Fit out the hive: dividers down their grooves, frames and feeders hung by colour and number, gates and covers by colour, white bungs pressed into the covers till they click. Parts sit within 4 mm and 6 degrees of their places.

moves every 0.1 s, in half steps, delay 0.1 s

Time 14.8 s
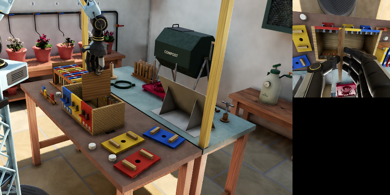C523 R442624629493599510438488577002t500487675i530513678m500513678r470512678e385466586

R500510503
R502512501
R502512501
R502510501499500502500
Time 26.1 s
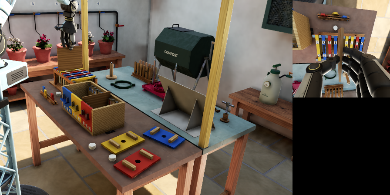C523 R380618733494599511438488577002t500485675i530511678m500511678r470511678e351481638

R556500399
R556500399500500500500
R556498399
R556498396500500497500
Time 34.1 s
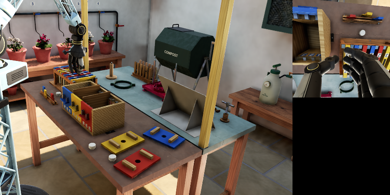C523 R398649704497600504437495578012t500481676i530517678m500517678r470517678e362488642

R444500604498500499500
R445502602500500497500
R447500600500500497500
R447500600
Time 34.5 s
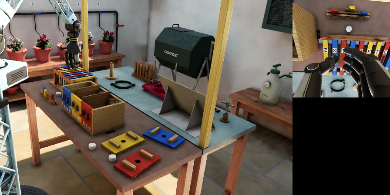C523 R388649723498600502437497578012t500481676i530517678m500517678r470517678e352496652

R445502602498500499500
R445502602e455556544
R445500602500500497500
R447500600
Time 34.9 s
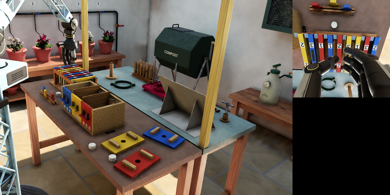C523 R376649747499600500437499578012t500481676i530517678m500517678r470517678e344507662

R449506597
R455516587500500500500
R468532561
R483544532501500498500
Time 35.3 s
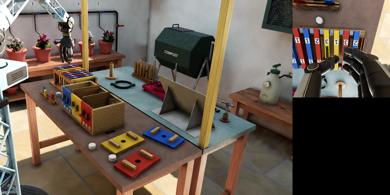C523 R366651766500600499437501578012t500481676i530517678m500517678r470517678e338521671

R494532511
R500512503
hold
hold
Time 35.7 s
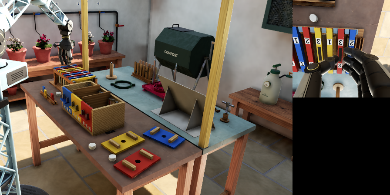C523 R364657769501600500437501578012t500481676i530517678m500517678r470517678e337528674

R500512500
R500524500
R500526500
R500520500
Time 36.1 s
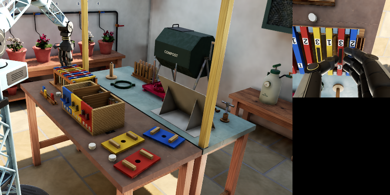C523 R365659769501600500437501578012t500481676i530517678m500517678r470517678e337530675

hold
hold
R501500498
hold
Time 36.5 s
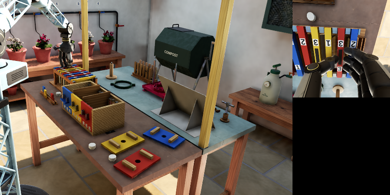C523 R365662769501600500437501578012t500481676i530517678m500517678r470517678e338531675

R500500500t500501500i500498500m500498500r500498500
Rt500504500i500495500m500495500r500495500
Ri500495500m500495500
Rt500504500i500495500m500494500r500495500
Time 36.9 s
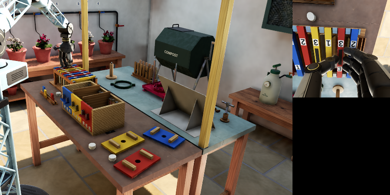C523 R365662769501600500437500578008t500483676i530514678m500514678r470514678e338531675

Rt500504500i500495500m500494500r500495500
Rt500504500i500495500m500499500r500495500
Rt500505500r500496500
Rt500505500
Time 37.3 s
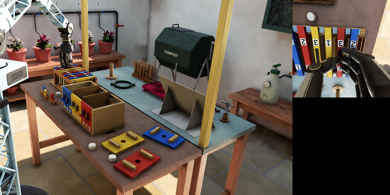C523 R365661769501600500437500578000t500486676i530509678m500510679r470509678e338531675

Rt500505497i500496498m500494498r500496498
Rt500518491i500489495m500487495r500490495
Rt500529483i500483492m500481492r500483492
Rt500532480i500481491m500481491r500481491
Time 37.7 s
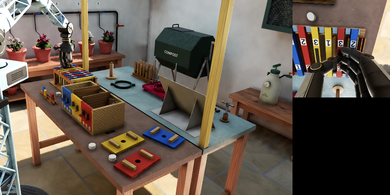C523 R365661769501600500437500578000t500488676i530507678m500507678r470507678e338531675

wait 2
R501486498
R501468498
R500434500
R500408500
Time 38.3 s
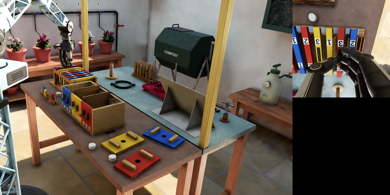C523 R365659769501600500437500578000t500488676i530507678m500507678r470507678e338529674

R500388503e493444474
R501382498499498502500e492444471
R505382494
R514390478
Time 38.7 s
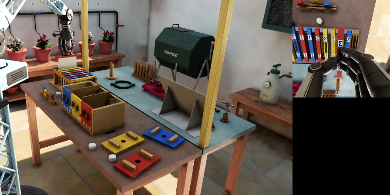C523 R365635769500600500437500577000t500488676i530507678m500507678r470507678e336518669

R534422447
R550456420
R561484403
R562494398
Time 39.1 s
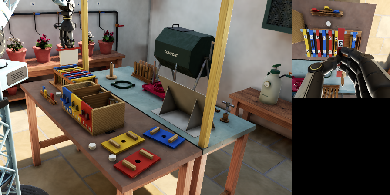C523 R372621756500600500437500577000t500488676i530507678m500507678r470507678e338503660

R561498396
R563498397e517446452
R563498397e519452454
R562498398
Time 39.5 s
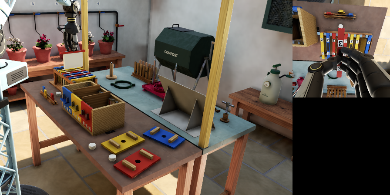C523 R383620737500600501437499577000t500488676i530507678m500507678r470507678e343490649

R563498397498502499500
R565498398
R562498398
R562498398
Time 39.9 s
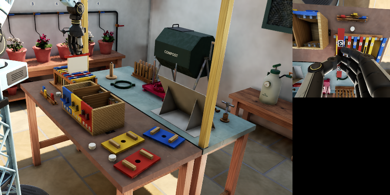C523 R397621713500600501437500578000t500488676i530507678m500507678r470507678e348481638

R563498397
R563498397
R563498397
R565500398e524480460
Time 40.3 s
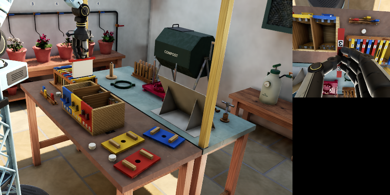C523 R410620692500600500437500578000t500488676i530507678m500507678r470507678e355474627

R563498400
R562498398
R563498397
R563500397
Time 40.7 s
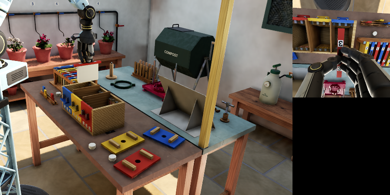C523 R423620670500600500437500578000t500488676i530507678m500507678r470507678e361470618

R562500398
R562500398
R563498397
R563498397
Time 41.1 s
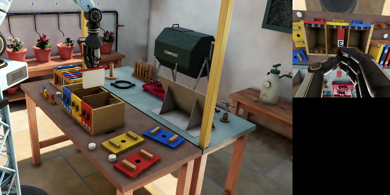C523 R435621649500600500437500578000t500488676i530507678m500507678r470507678e367467609

R562498398e528498471
R562500398
R562502398
R559510402
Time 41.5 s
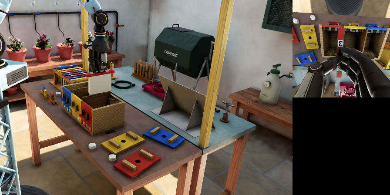C523 R448620628500600500437500578000t500488676i530507678m500507678r470507678e374466602

R548542423
R531576448
R515588474
R506580489498500499500
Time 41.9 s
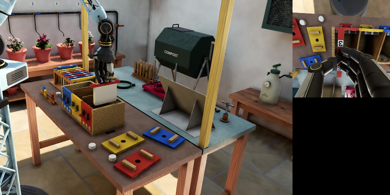C523 R457631613499600500437500578000t500488676i530507678m500507678r470507678e385470599

R500576497497500498500
R497578500
R500576500e545544530
R502564497500500497500e539540525
